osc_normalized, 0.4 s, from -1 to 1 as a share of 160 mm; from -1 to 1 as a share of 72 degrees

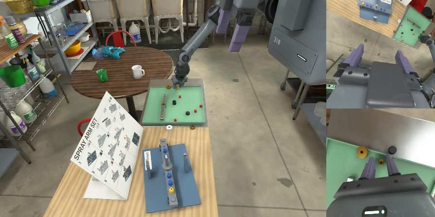R 360 -633 884, 12 -49 -87, -97 -23 0, 33. L 306 25 1454, 15 -13 -98, 1 -99 13, 94. Base. Camera 538 587 1687, -4 -78 -63, -99 12 -8

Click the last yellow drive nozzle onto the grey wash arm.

[-0.002, 0.000, -0.032, 0.000, 0.000, 0.000, 0.29, 0.000, 0.000, 0.000, 0.000, 0.000, 0.000, -1.00, 0.000, 0.000, 0.000]
